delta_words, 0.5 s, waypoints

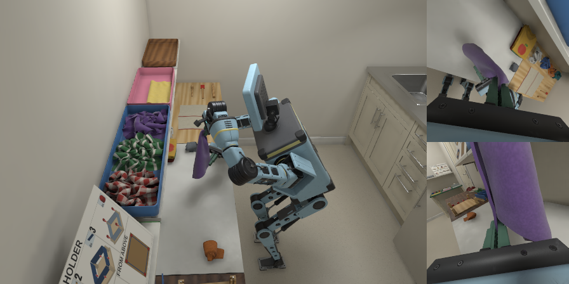R -3 1153 1270, -51 25 -82, -85 2 53, 3. L -24 937 1260, -25 90 35, -30 -42 86, 3. Base. Camera 1348, 1 62 78, 100 -2 0

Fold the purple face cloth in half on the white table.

R left 5 up 8 away 30 tipaway 6 ccw 4 tipright 3 open 1 L left 2 down 7 near 6 tipaway 5 ccw 8 tipright 8 open 1 B500500500
